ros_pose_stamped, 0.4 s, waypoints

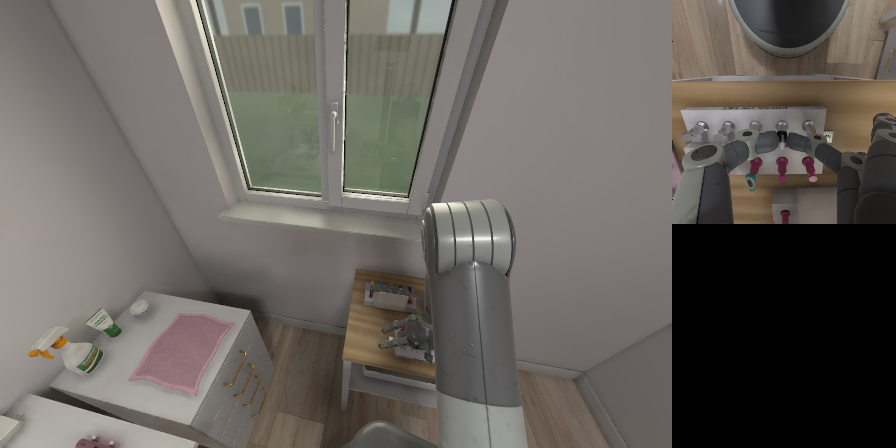R 460 47 50, 0 1 -100, -11 99 1, 8, tips 0 -18 158, 30 117 164, 0 13 160, -30 111 167. Base. Camera 21 187 890, 74 28 -62, 35 -94 0
pose: {position: {x: 0.4599, y: 0.0472, z: 0.0495}, orientation: {x: -0.056, y: 0.998, z: 0.003, w: 0.001}}
gripper: {position: 0.0077}
thumb: {thumb_x: 0.0000, thumb_y: -0.0182, thumb_z: 0.1577}
index: {index_x: 0.0303, index_y: 0.1169, index_z: 0.1637}
middle: {middle_x: 0.0000, middle_y: 0.0128, middle_z: 0.1599}
ring: {ring_x: -0.0303, ring_y: 0.1106, ring_z: 0.1671}
base: {forward: 0.0000, left: 0.0000, turn_left: 0.000}

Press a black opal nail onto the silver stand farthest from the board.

pose: {position: {x: 0.4599, y: 0.0471, z: 0.0493}, orientation: {x: -0.056, y: 0.998, z: 0.003, w: 0.001}}
gripper: {position: 0.0205}
thumb: {thumb_x: 0.0000, thumb_y: -0.0232, thumb_z: 0.1577}
index: {index_x: 0.0303, index_y: 0.1229, index_z: 0.1587}
middle: {middle_x: 0.0000, middle_y: 0.0208, middle_z: 0.1600}
ring: {ring_x: -0.0303, ring_y: 0.1208, ring_z: 0.1603}
base: {forward: 0.0001, left: 0.0000, turn_left: 0.000}
